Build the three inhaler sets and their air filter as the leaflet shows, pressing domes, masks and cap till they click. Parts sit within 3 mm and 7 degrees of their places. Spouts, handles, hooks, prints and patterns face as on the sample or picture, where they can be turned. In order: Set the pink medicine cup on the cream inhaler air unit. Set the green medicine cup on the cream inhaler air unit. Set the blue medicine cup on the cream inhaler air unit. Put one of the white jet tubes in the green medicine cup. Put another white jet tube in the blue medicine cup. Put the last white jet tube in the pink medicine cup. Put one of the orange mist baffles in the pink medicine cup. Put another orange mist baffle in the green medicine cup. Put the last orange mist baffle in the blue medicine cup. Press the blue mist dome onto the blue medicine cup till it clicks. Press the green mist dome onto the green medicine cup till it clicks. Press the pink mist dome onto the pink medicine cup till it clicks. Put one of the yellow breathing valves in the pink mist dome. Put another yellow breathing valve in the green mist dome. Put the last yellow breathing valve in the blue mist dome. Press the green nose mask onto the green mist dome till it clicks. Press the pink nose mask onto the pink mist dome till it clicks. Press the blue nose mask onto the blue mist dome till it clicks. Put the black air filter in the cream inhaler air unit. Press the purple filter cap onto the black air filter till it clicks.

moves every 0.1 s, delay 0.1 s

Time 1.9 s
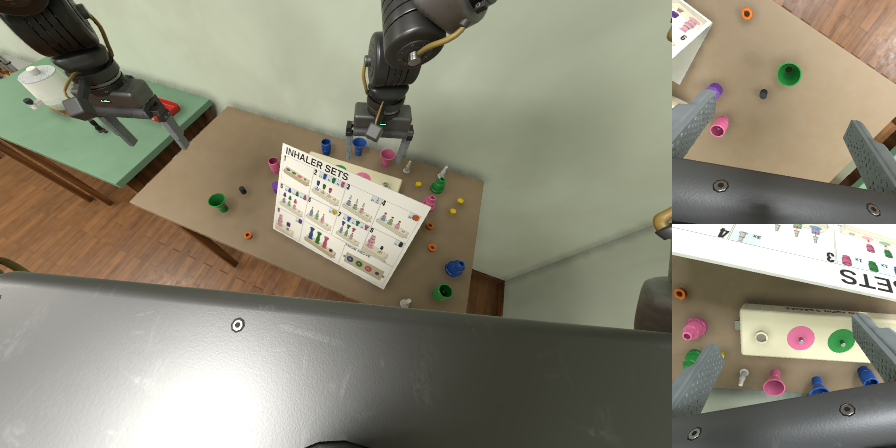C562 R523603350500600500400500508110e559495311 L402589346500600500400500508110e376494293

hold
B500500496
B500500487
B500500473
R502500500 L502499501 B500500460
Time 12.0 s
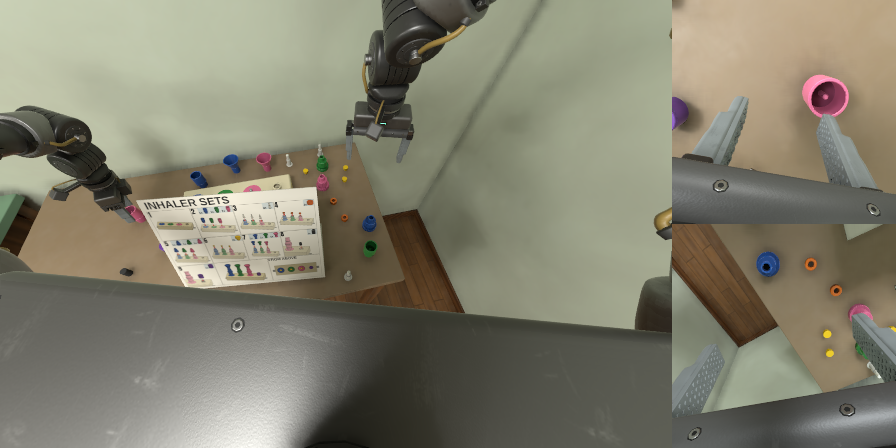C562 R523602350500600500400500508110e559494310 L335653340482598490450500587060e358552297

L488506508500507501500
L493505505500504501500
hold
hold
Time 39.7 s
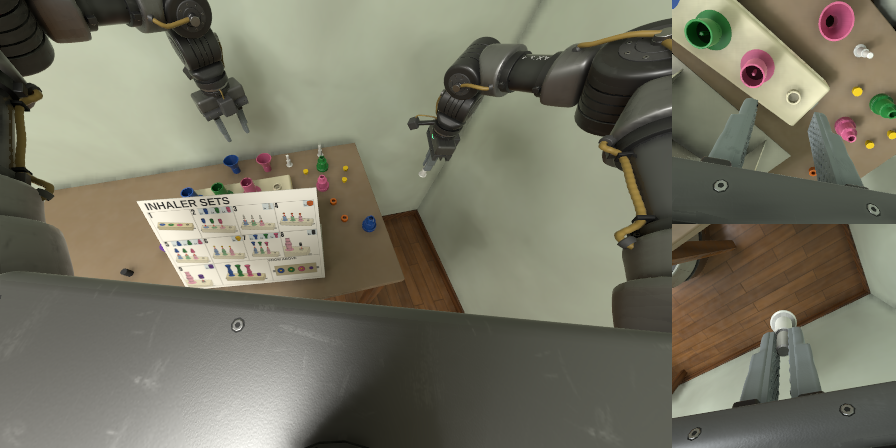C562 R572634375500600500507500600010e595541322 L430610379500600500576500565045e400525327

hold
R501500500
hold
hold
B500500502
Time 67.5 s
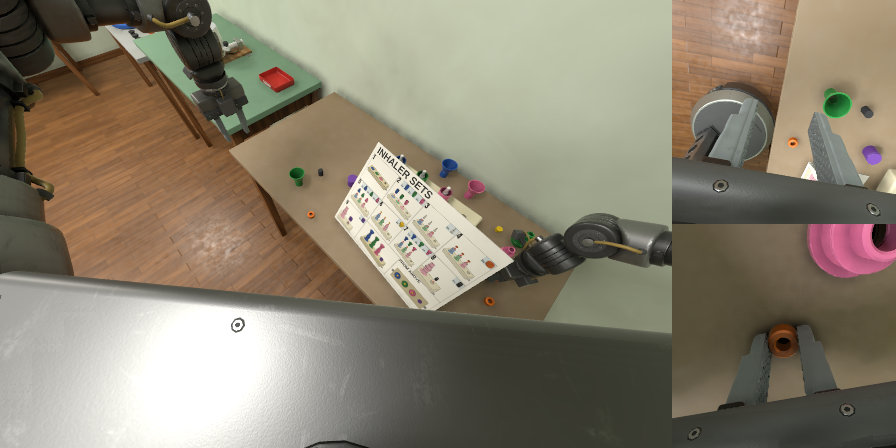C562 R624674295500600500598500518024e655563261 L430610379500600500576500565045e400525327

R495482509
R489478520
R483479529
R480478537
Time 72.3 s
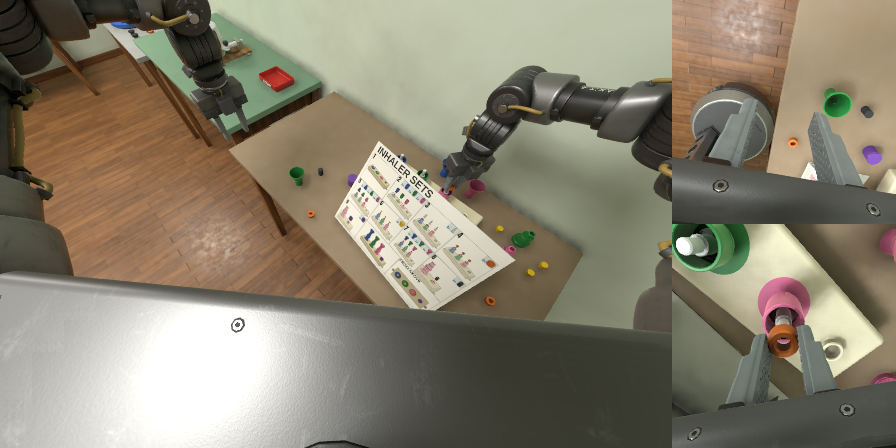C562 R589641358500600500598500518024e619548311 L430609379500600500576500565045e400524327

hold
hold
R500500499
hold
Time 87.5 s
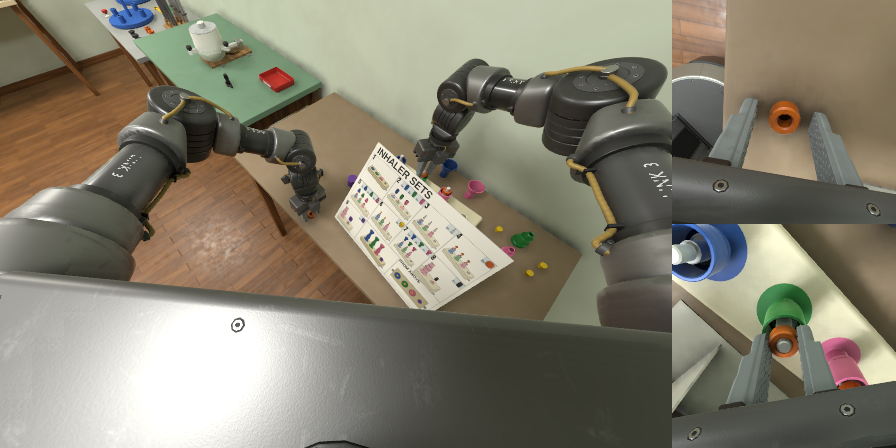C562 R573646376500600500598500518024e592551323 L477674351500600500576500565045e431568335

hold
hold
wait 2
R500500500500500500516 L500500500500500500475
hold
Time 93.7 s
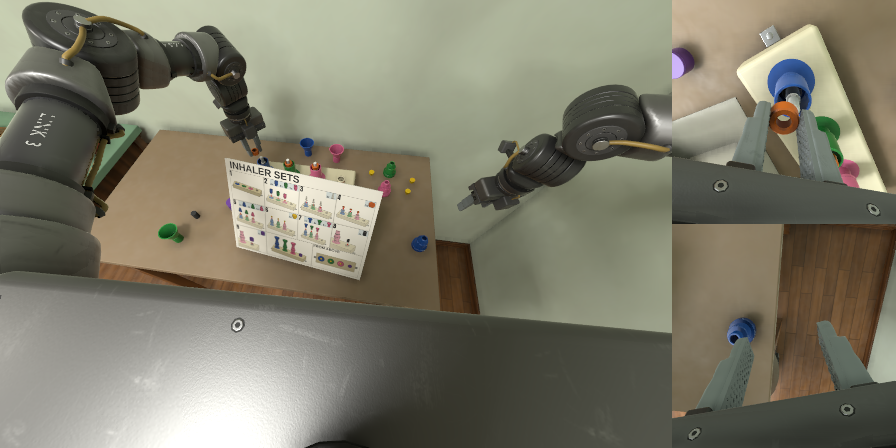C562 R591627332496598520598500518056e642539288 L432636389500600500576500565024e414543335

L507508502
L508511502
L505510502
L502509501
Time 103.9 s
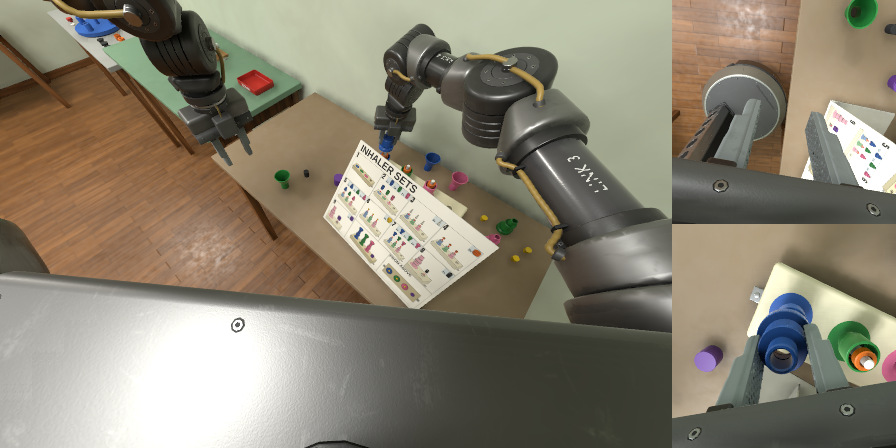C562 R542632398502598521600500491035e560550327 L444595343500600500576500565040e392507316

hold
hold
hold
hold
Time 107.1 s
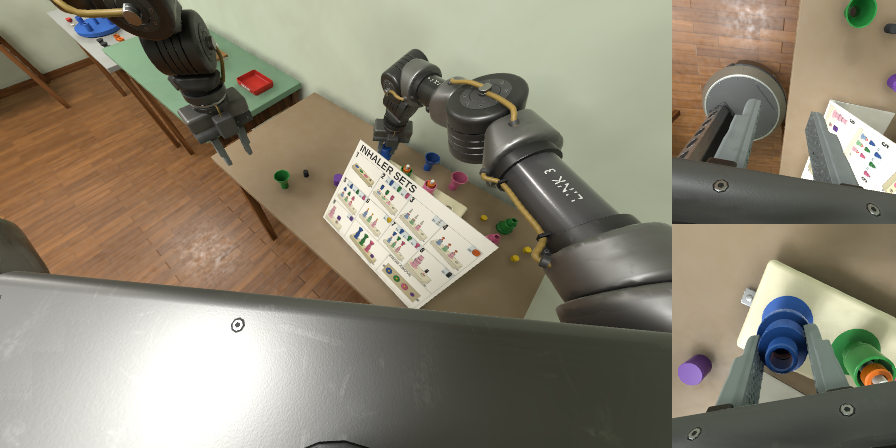C562 R542643398502598521600500491035e557558326 L444595343500600500576500565040e392507316

R500506499
hold
hold
hold
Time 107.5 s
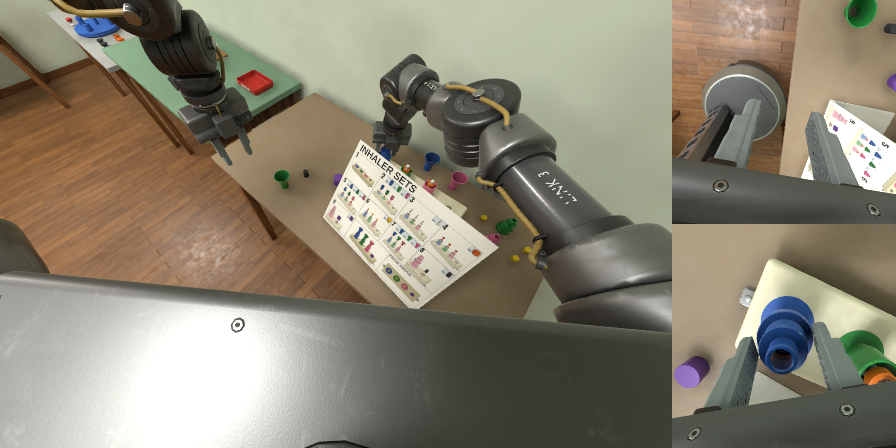C562 R542645398502598521600500491051e556560326 L444595343500600500576500565040e392507316

hold
R500488500
R501475499
R505464497
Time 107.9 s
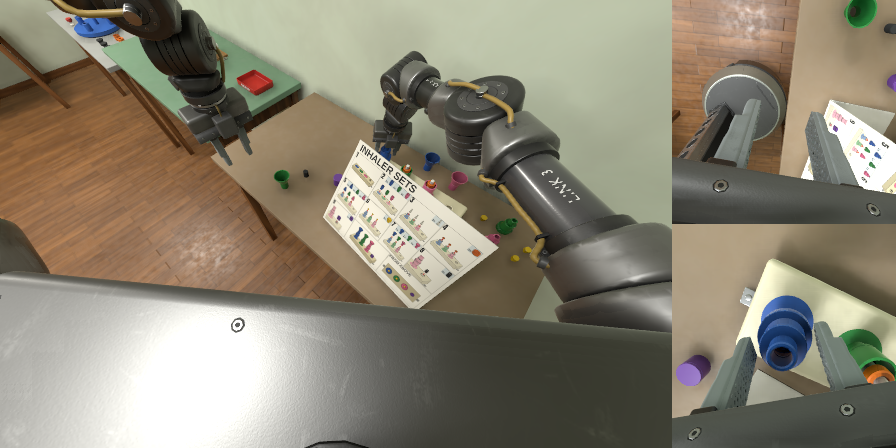C562 R543642398502598521600500491051e557559326 L444595343500600500576500565040e392507316

R511463493499500500505
R526472485498500501500
R539485477497500501500
R549497473497500501500
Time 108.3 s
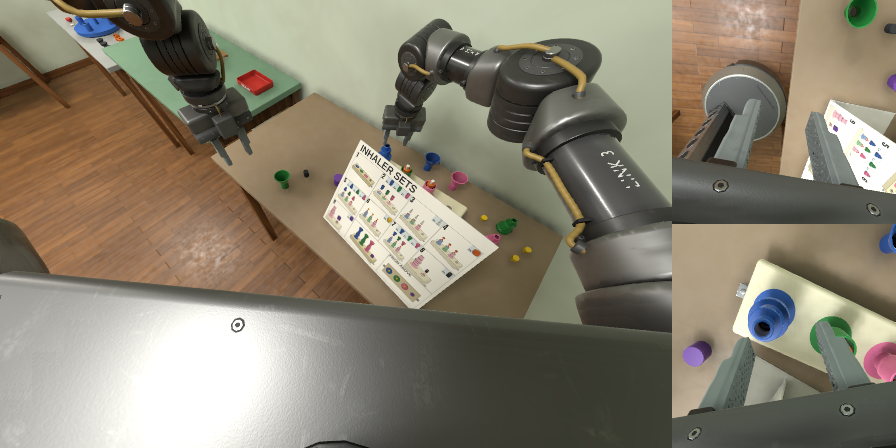C562 R550629394502598520600500491056e571548327 L444595343500600500576500565040e392507316

R551506471497500500500
R550509471497500500500
R549510471497500500500
R548510472496500501500
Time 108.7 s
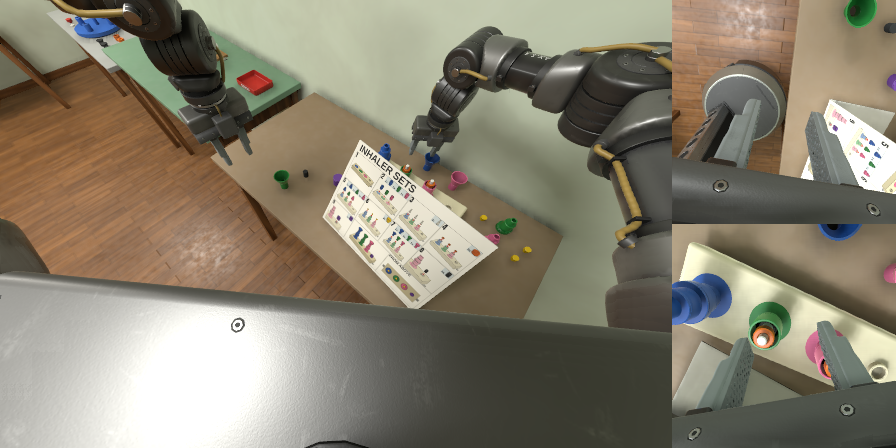C562 R572632381501599516600500491056e601546320 L444595343500600500576500565040e391507316

R549511472496500501500
R549512472497500500500
R549513472497500500500
R548514472497500500500
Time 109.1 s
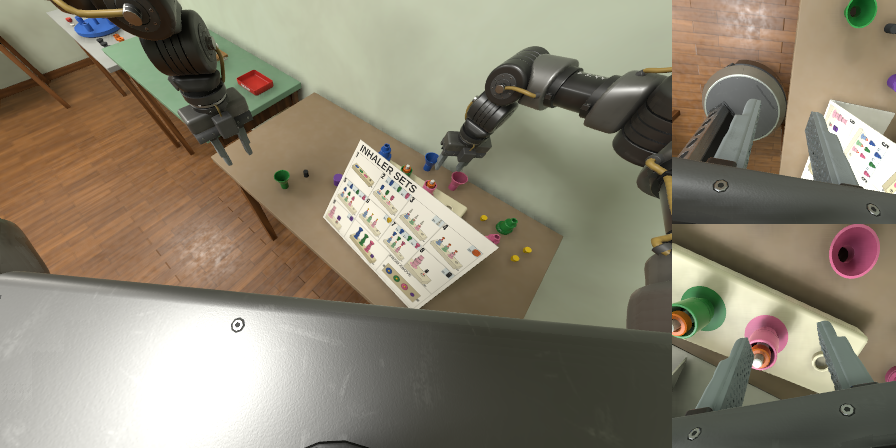C562 R590636371501599512600500491056e615548314 L444595343500600500576500565040e392507316

R547515472497500500500
R547516472497500500500
R548517472497500500500
R548517473497500501500
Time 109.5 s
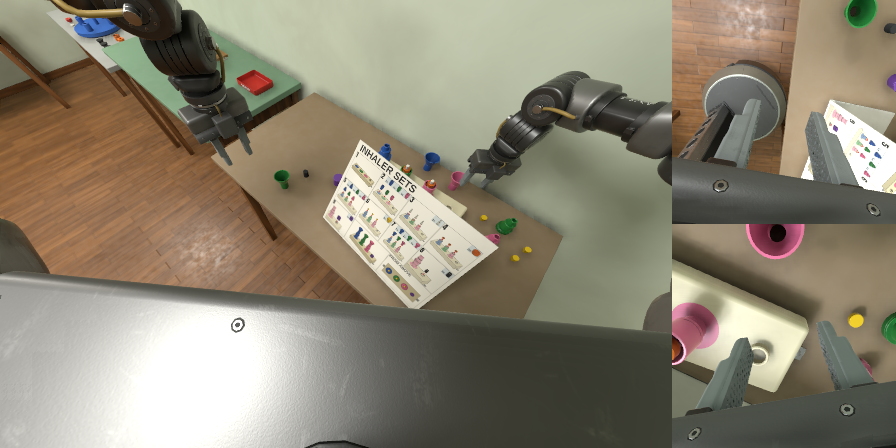C562 R610642360501600507600500491056e629551303 L444595343500600500576500565040e392507316

R548517473497500501500
R547517473497500500500
R547517473497500500500e516502479
R543516475498500500500e514502483
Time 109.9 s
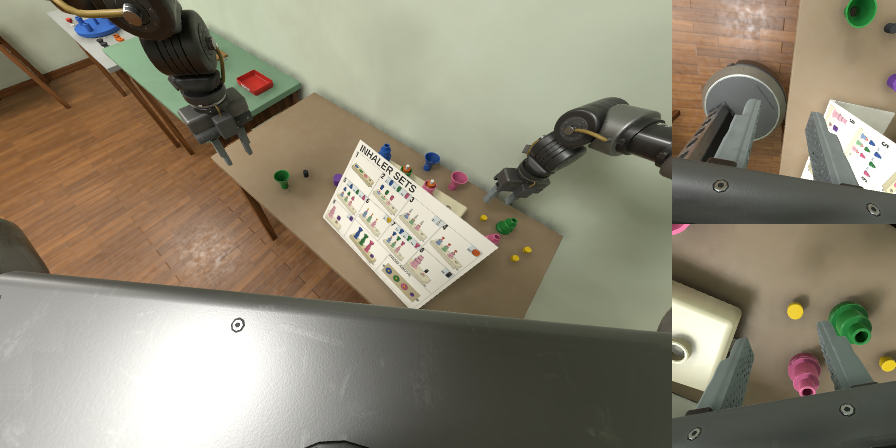C562 R629649349500600503600500492056e638554293 L444595343500600500576500565040e391507316

R538514478498500500500e511505485
R530512482
R523509487499500500500
R512505493
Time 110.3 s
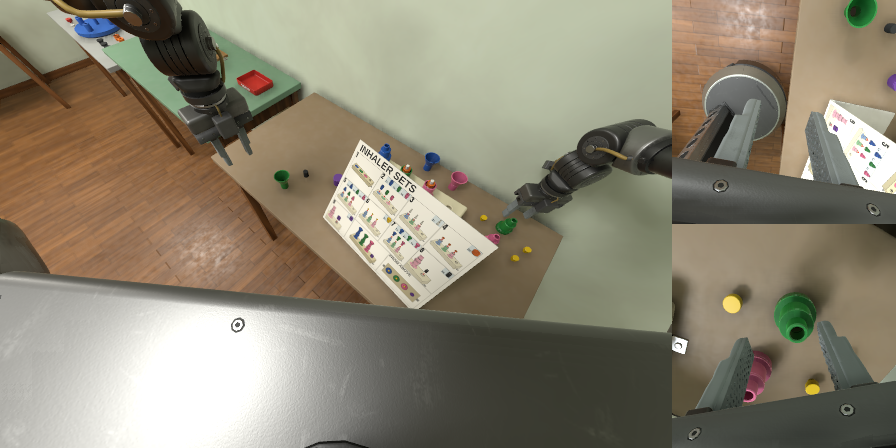C562 R645655340499600501600501492056e643556286 L444595343500600500576500565040e391507316

R504502497
hold
hold
hold
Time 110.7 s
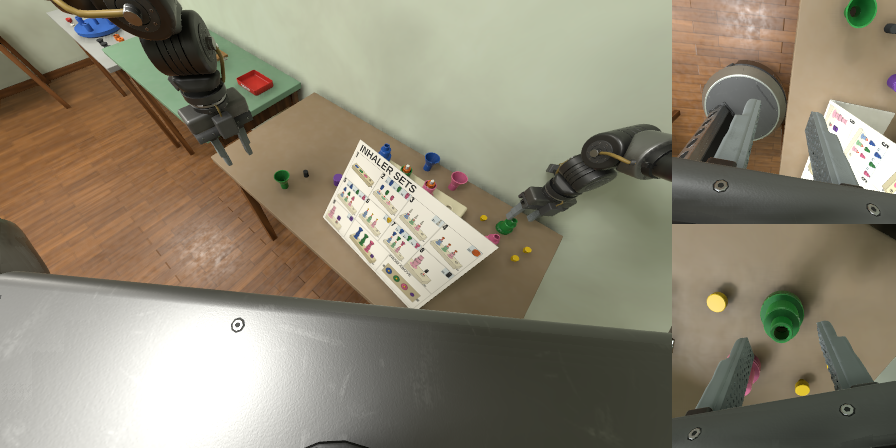C562 R646656339499600500600501492056e644556286 L444595343500600500576500565040e392507316

R498511500
R497524499
R498534499
R499535500
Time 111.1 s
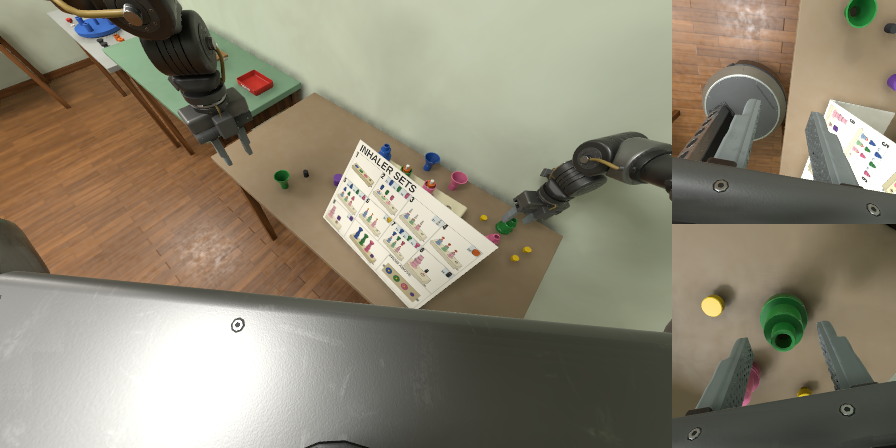C562 R646664339499600500600501492056e642561288 L444595343500600500576500565040e392507316

R500523500
R500509500500500499500
hold
R499499499500500500468
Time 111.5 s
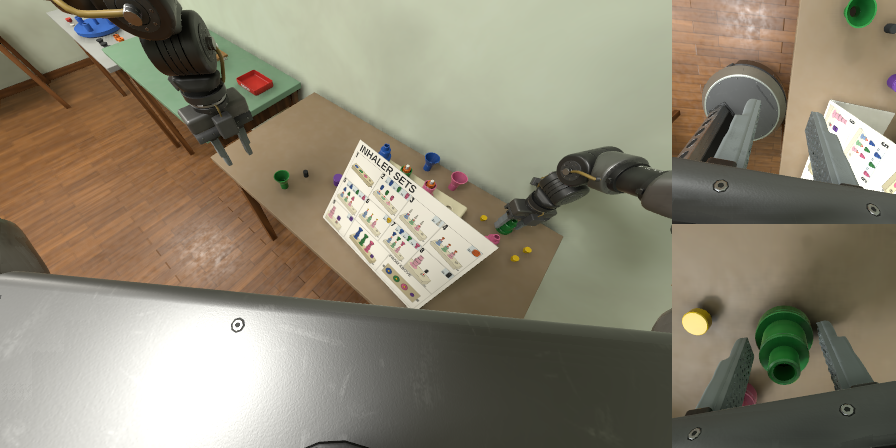C562 R645670339500600500600500492056e640565289 L444595343500600500576500565040e391507316

hold
hold
hold
hold
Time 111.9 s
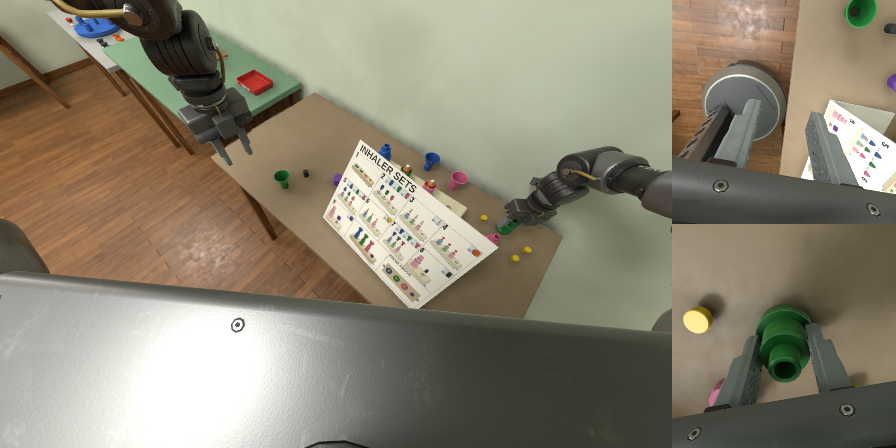C562 R645670339500600500600500492035e640565289 L444595343500600500576500565040e392507316

hold
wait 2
R497490502
R492481505
R482475509
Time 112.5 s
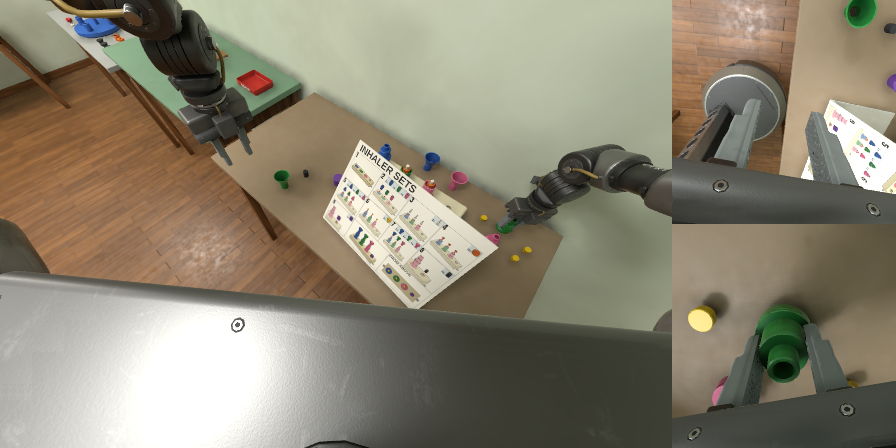C562 R645668340500600500600500492034e640564289 L444595343500600500576500565040e391507316

R471474514
R462474519
R457475522
R455476523
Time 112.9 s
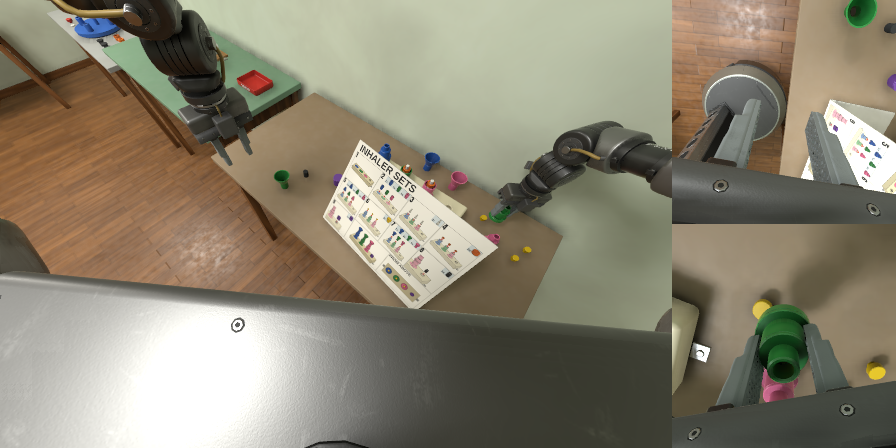C562 R632657346500600500600500492034e639559292 L444595343500600500576500565040e392507316

R455477522
R456477521e479487523
R456477522e476487524
R456476522e474487525
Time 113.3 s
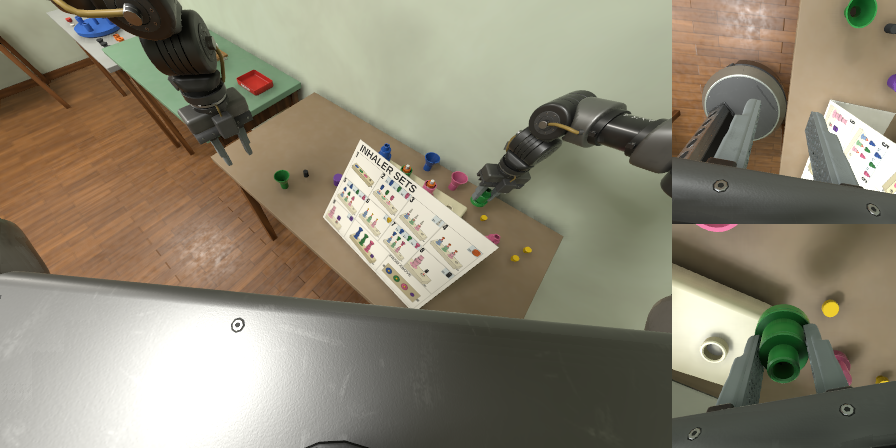C562 R614647355500600500600500492034e632554300 L444594343500600500576500565040e392507316

R455476523e470483526
R455476523e466478525
R455477522e465477524
R455479522e461481523
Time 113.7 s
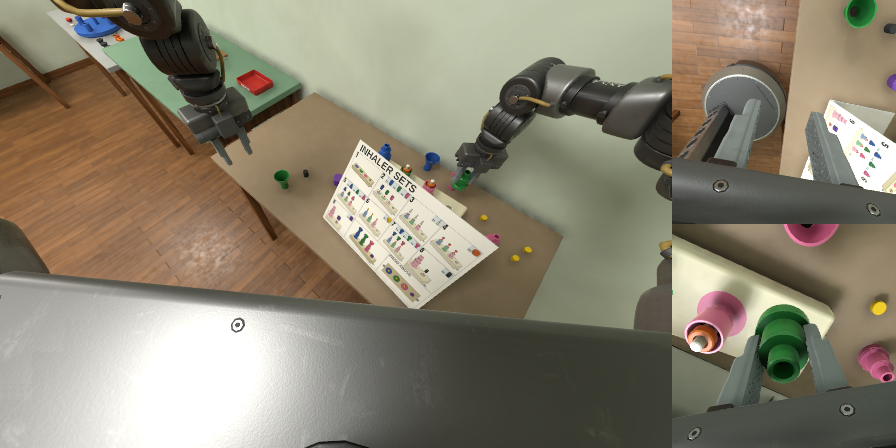C562 R596638364500600500600500492034e619547310 L444594343500600500576500565040e392507316

R454482523e459489522
R454489524
R453496524
R455499523
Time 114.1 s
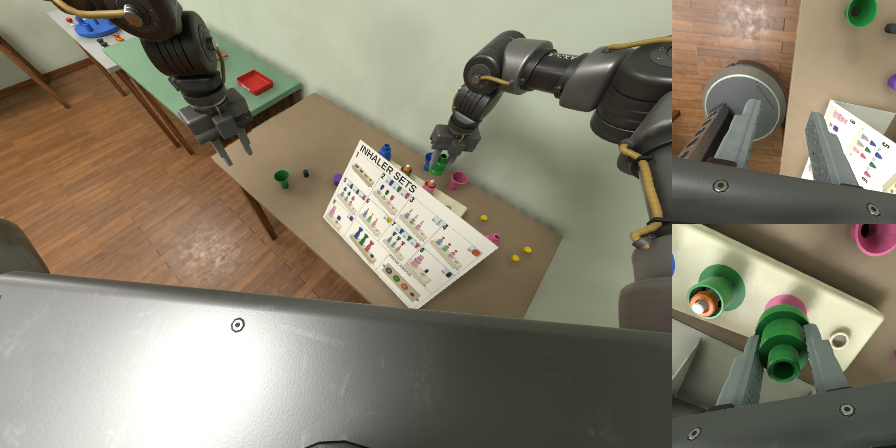C562 R577632373500600500600500492034e603542320 L444595343500600500576500565040e392507316

R460501520
R469505515
R478508511
R489507505
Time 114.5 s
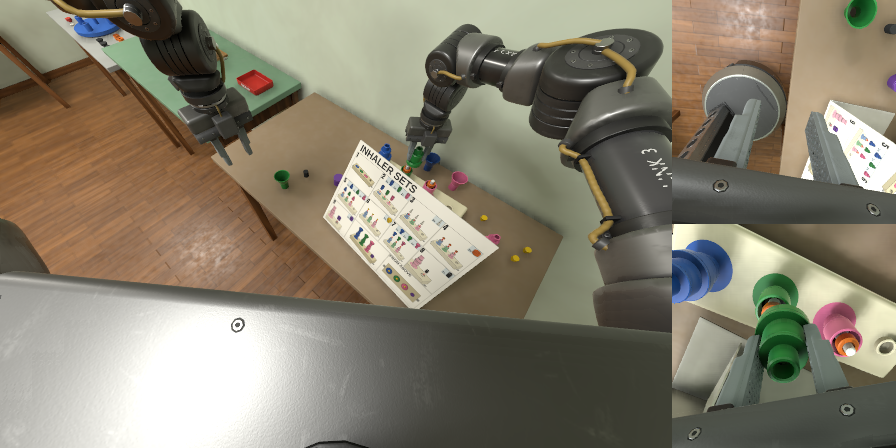C562 R561634381500600500600500492034e581546326 L444595343500600500576500565040e392507316

hold
hold
hold
R500499500
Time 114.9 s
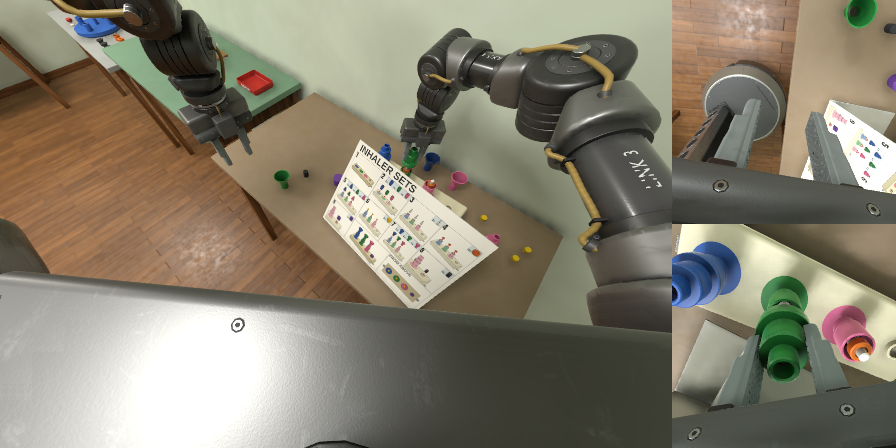C562 R560634381500600500600500492034e579546326 L444595343500600500576500565040e392507316

R499502500
R500507500
R500512500
R501516500
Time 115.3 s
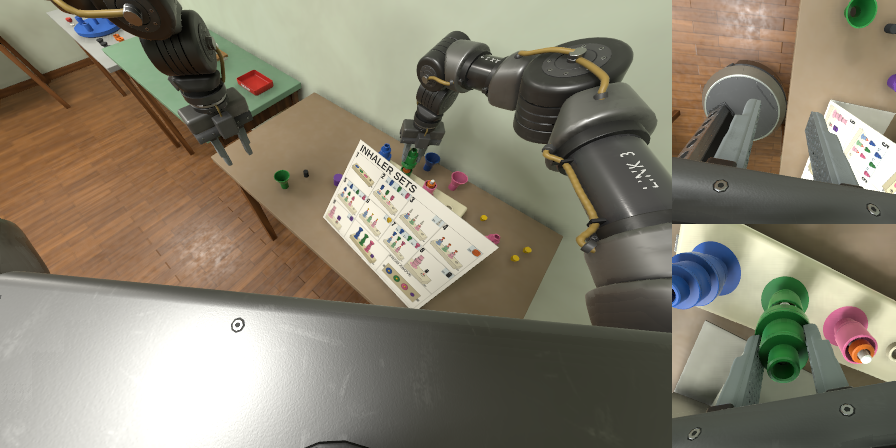C562 R560636381500600500600500492034e579547326 L444595343500600500576500565040e392507316

R500517499
R500516500
R500513500
R500511500
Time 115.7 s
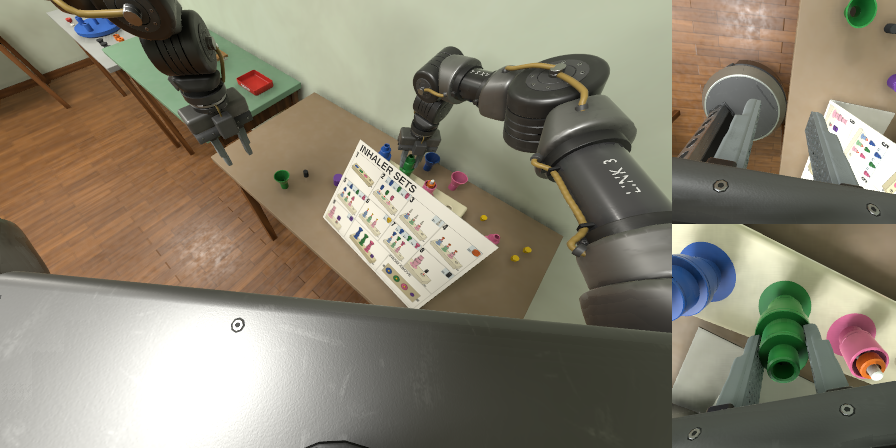C562 R560643381500600500600500492034e578552326 L444595343500600500576500565040e392507316

R500507500
hold
hold
R500506499
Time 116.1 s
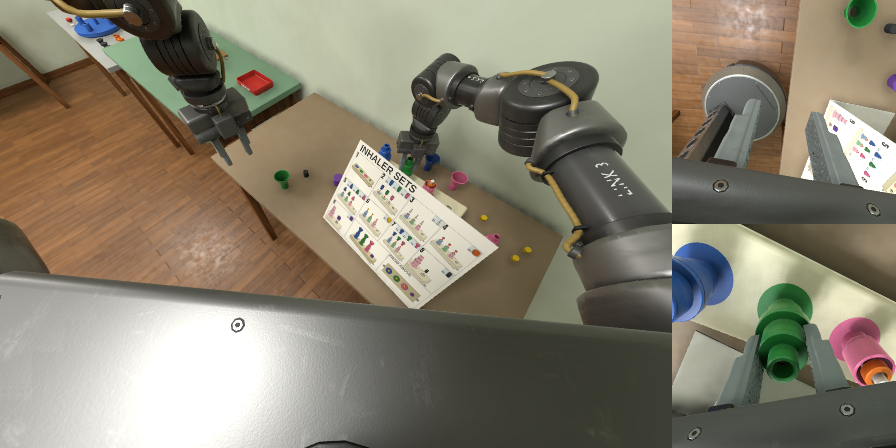C562 R560645381500600500600500492034e577554326 L444595343500600500576500565040e392507316

R500511500
R501514499
R501516500
R500516500499500500500
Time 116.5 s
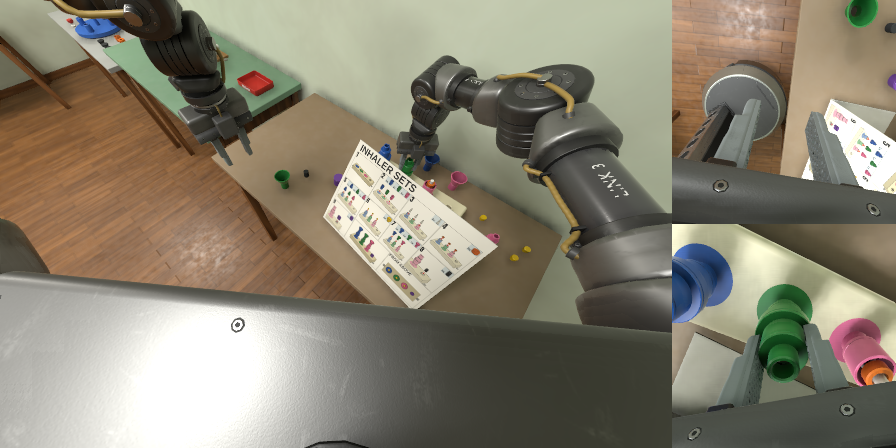C562 R560646383500600501600500491034e577555328 L444595343500600501576499565040e392508318

R500515500
R500509500
R500502500
R500496500
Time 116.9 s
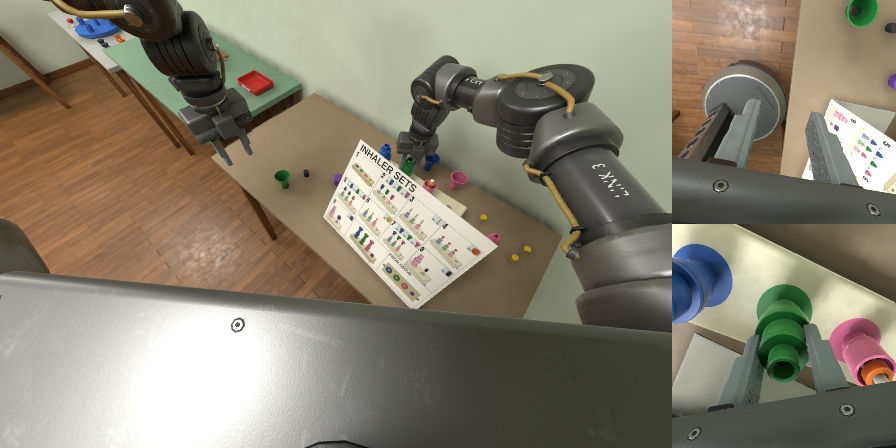C562 R560645382500600501600500491034e577554327 L444595343500600500576500565040e392507317

R500492499
R500491499
hold
hold
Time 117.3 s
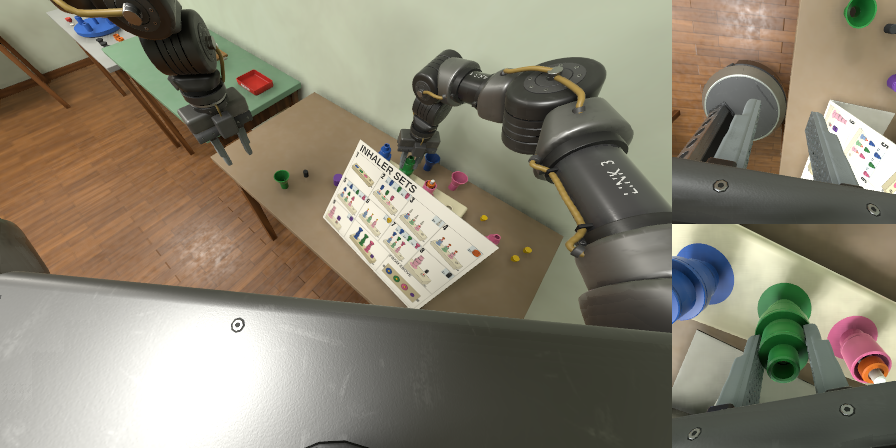C562 R560643381500600500600500491034e577553326 L444594343500600500576500565040e392507316

hold
hold
R500504500
R500508499500500500517
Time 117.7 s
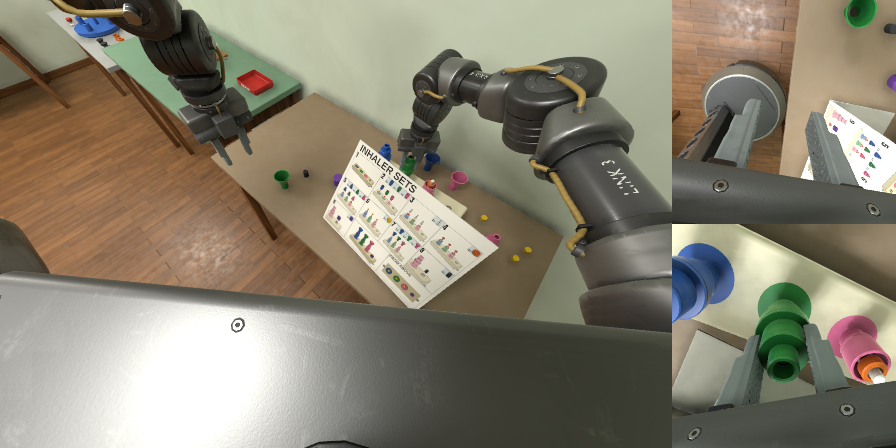C562 R560643381500600500600500491034e578552326 L444595343500600500576500565040e392507316

hold
hold
R500500500
hold
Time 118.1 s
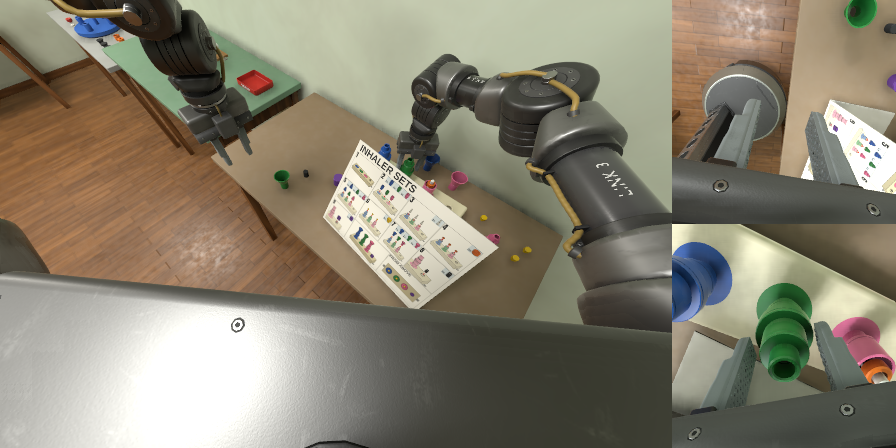C562 R560645381500600500600500491051e577554326 L444595343500600500576500565040e392507316

hold
R500489500
R501477500
R503466497
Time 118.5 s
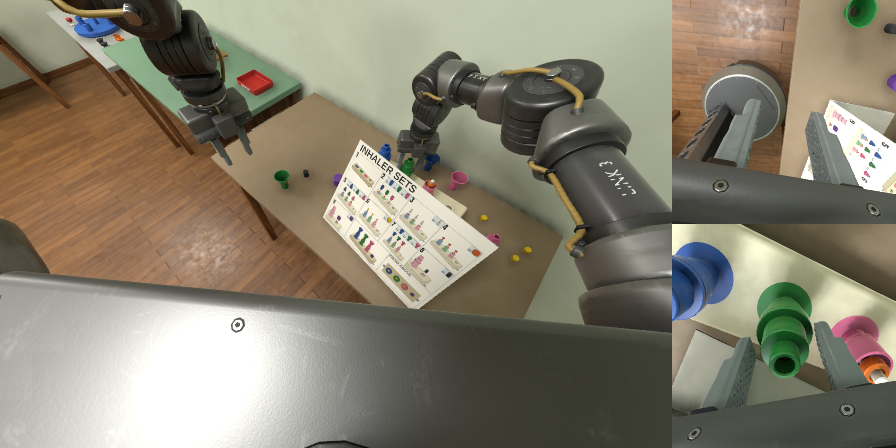C562 R560643381500600500600500491051e577553326 L444595343500600500576500565040e392507316

R508464492500500500505
R520472483
R531486474e550479486
R538501467e553485482
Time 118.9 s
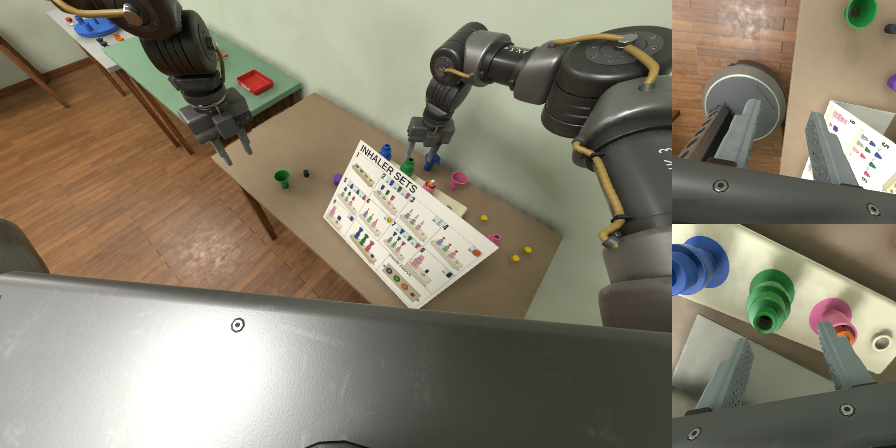C562 R567630375500600501600500491056e593542323 L444595343500600500576500565040e392507316

R540510465
R539515466
R538516466
R538516467
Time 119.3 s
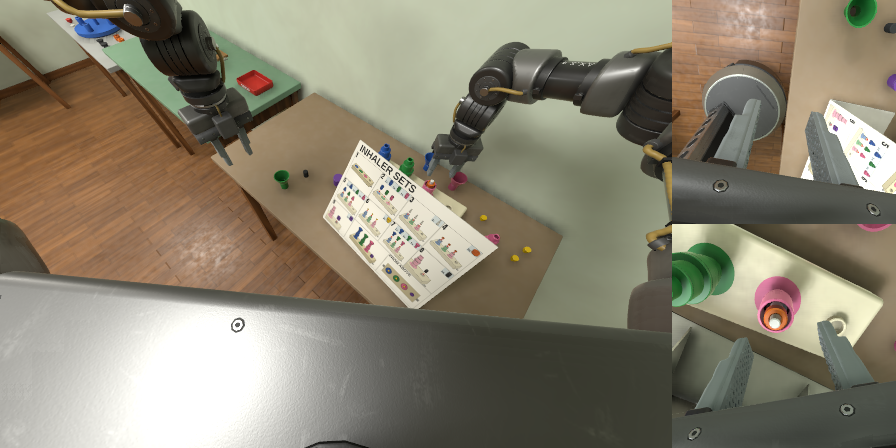C562 R581635363500600501600500491056e609541317 L444595343500600500576500565040e391507316

R538517467
R539518466
R539518466
R539518467
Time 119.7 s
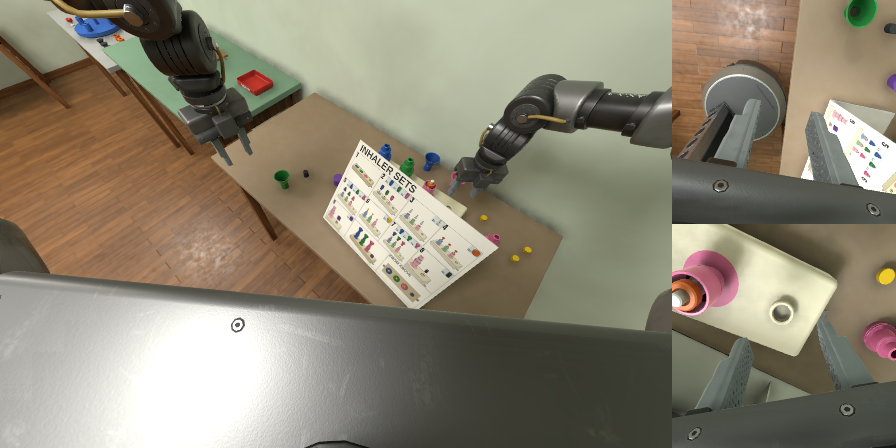C562 R597642350500600500600500491056e626544306 L444595343500600500576500565040e392507316

R538518467
R538518467
R537517467
R535516469
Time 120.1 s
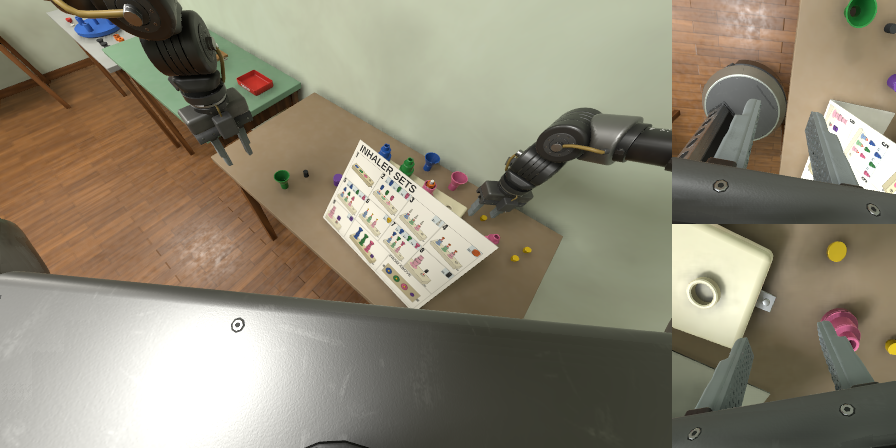C562 R613649336500600500600500491056e639548293 L444595343500600500576500565040e392507316

R531515473
R525513478
R518509485
R510505491
